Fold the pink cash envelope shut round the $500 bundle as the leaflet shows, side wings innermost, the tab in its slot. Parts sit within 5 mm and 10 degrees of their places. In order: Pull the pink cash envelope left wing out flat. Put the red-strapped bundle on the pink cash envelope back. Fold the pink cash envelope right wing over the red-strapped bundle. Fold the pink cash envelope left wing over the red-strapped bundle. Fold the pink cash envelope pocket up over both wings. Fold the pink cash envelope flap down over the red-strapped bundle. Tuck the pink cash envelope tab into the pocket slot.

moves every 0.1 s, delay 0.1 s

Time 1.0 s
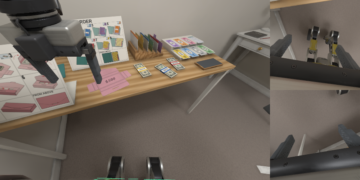C549 R600554277500600500400500503110e624508210 L462544296500600500600500497110e393506282

hold
B501500504
B505500514
B510500528
B515501542
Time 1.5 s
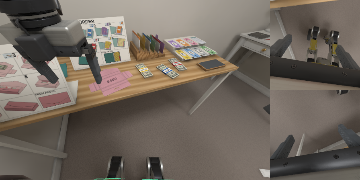C549 R600554277500600500400500503110e624508208 L462544296500600500600500497110e394506282

R499500501 B519501554
R499500501 L499500500 B522501563
L499500500 B524501569
R500500501 B526502572
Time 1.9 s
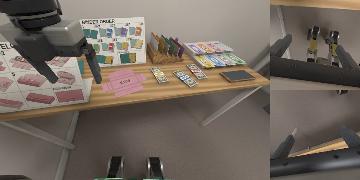C549 R599554277500600500400500503110e624508205 L462544296500600500600500497110e394506283

B526502573
B525502571
B523501566
B520501558
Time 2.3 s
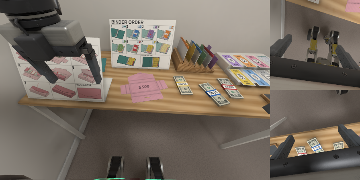C549 R600554277500600500400500503110e624509206 L462544295500600500600500497110e394506283

B516501547
R500500499 B512501535
B508500522
L501500500
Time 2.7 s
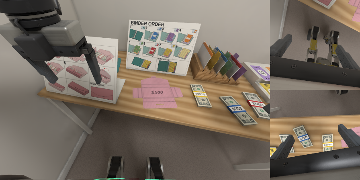C549 R600554277500600499400500503110e625508208 L462544295500600500600500497110e393506282

R501500499
hold
hold
hold
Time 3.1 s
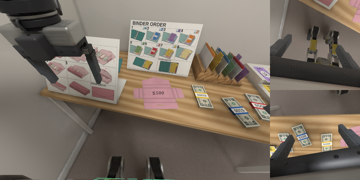C549 R600554277500600500400500503110e624508210 L462544296500600500600500497110e393506282

hold
R501500501500502500482 L501500501500499500485
R509500505500512500500 L508500507500494500500
R518501510500525500500 L517501514500488500500
R526503515500537500500 L526502520500483500500
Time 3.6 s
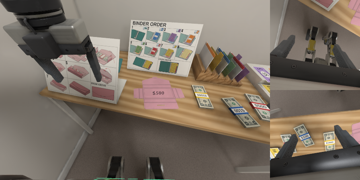C549 R602554278500600500401500516092e624508210 L464544298500600500600500504095e394506283

R531504518500545500500 L530503525500479500500
R533504519500548500500 L532505527500477500500
R534505519500549500500 L532506527500477500500
R534507519500549500500 L532508526501477500500e532494516
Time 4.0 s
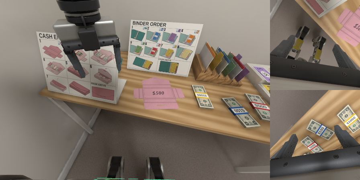C549 R616555286500600499433500574092e625507214 L477546308500600499594500535095e406503291

R533508519500548499500 L532511526501477500500e532495514
R533509519500548499500 L531514526501478499500e531499513
R533510519501549499500 L530517525500478499500
R532512519501549499500 L528520523500477500500
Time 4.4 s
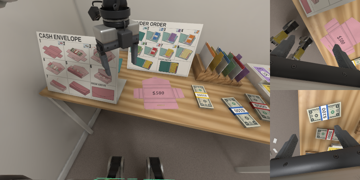C549 R631559294500600499500501600092e627509221 L491551319500600500576500565095e421501298

R531513518500547500500 L526523521501477500500
R527513516500542500500e504518519 L521524518501480500500
R522513513500537499500e501507515 L516524514501483499500
R521513512500535499500e497489513 L514525511500484499500
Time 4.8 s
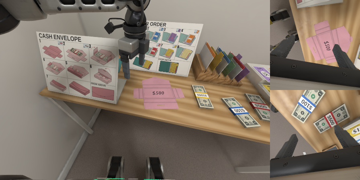C549 R643565301499600499563501578092e629516230 L502561328499600500552501585095e433504302

R523516514501540499500e495481518 L513530511500481500500
R525522515501546499500 L512536510500478500500
R522528514500548500500 L510540508501478500500
R518530511500546500500 L507539505501479500500
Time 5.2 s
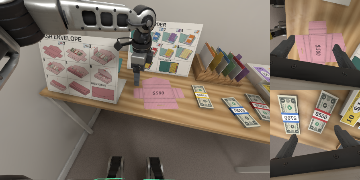C549 R653573306500600500597500525092e628511238 L507575332500600500524501597095e440510305

R511527506501537500500 L503532503500482499500
R505520503501526500500 L501522501500488499500
R501510501500514500500 L500510500501494500500
L500503500
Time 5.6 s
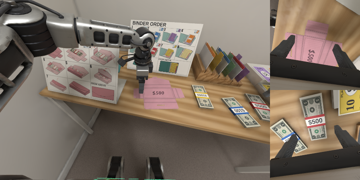C549 R657583309499600500597501475092e626511246 L509587333500600500501500600095e443517307

L500500500500500500500
hold
hold
R500502500 L500502500
R500511501 L500513501
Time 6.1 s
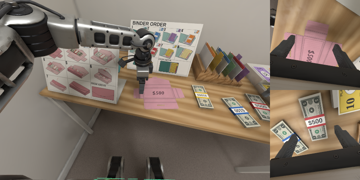C549 R657584309499600500597500474092e626511247 L509588333500600500500500600095e443517307

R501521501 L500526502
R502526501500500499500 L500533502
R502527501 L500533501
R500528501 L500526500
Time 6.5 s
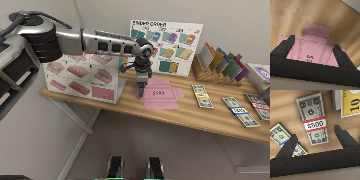C549 R658591309500600499597500474092e626513249 L508597334500600500500500600095e444523307

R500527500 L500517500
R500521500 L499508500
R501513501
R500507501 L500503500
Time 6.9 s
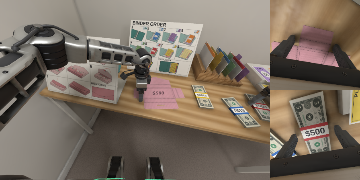C549 R658602310500600500597500474092e626517253 L509605334500600500500500600095e445527308

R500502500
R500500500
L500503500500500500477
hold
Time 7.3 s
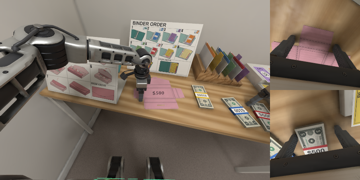C549 R658604310500600500597500474092e625517254 L509605334500600500500500600095e446527308

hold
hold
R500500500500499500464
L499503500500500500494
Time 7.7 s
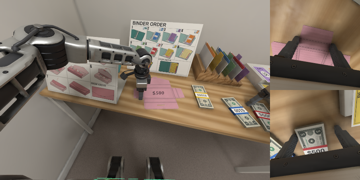C549 R658604310500600500597500474092e625517254 L509605334500600500500500600076e445527308

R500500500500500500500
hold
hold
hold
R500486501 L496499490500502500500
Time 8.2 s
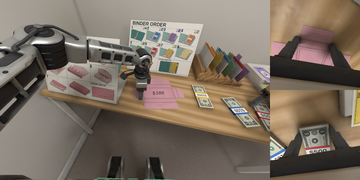C549 R658604310500600500597500475066e626517253 L509605334500600500500500600076e445527308

R500470501 L491495479500505500500e486487499
R499457500 L487494468500508500500
R499452499e502489485 L485495462499509500500
R497456497e501489485 L484498459499510500500
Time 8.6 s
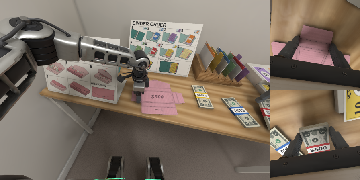C549 R658593310500600500597500475066e626513250 L505603326500600501507499600076e440523307

R494463495e500489485 L484499460500509500500
R487468492e502493482 L487503467500508500500
R482472489e503497477 L490505477499506501500
R478477486e503499475 L495504488
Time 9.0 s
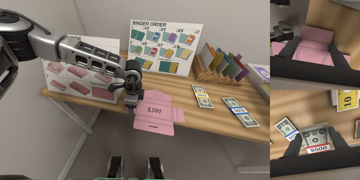C549 R655576308501600500597500475066e627509242 L499603310501600501521499598076e432520306

R476481485e503502477 L499503496
R479486487e501500481
R484491490
R491496494
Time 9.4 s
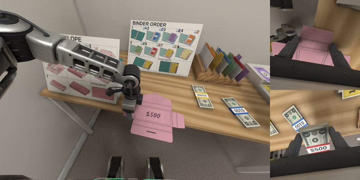C549 R645567302501600500597499475066e628510232 L497605306500600500523500597076e432520306

R497499498500500501500
hold
hold
L500500500500500500516
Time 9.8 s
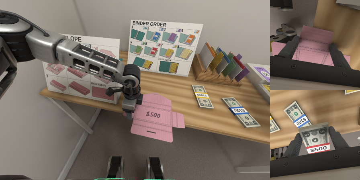C549 R643566301500600500597500475066e627509230 L497605306500600500523500597076e432520306

hold
hold
hold
L500499500
L500491500
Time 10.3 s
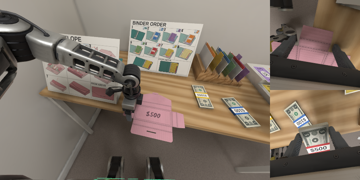C549 R643566301500600500597500475066e627509230 L497605307500600500523500597092e432520306

L500481500
L499466500
L499454499
L499449496
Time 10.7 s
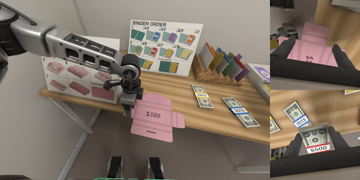C549 R643566301500600500597500475066e627509230 L497593307500600500523500597092e430516305

L499451493500500500500
L498462489
L497475488e495483493
L498488492
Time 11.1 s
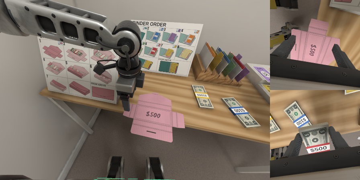C549 R643566301500600500597500475066e627509230 L496575303500600500523500597092e426505301

L500496498
hold
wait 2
R499500500
R498501499
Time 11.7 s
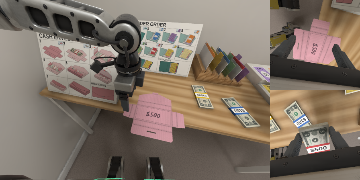C549 R643566301500600500597500475066e627509230 L496573302500600500523500597092e426503300

R495503499
R492505498e502507497
R489507498499499500500e502508497
R486509499499498500500e502509497
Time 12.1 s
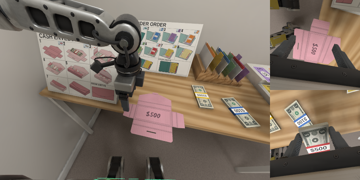C549 R641567300500600500597500475066e628510229 L496573302500600500523500597092e426503300

R482509500500497500500e503513497
R479509501500496500500e504519499
R477508502500496500500e504522500
R476508502499496501500e503521503
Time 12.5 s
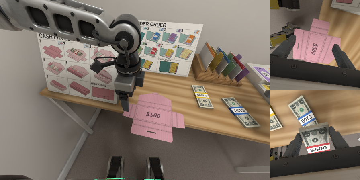C549 R634571300500600500598500479066e629515228 L496573302500600500523500597092e426503300

R474507504499495501500e503522506
R472506505500494500500e503522508
R471504506500493500500e501520510
R469502506500492500500e500520512
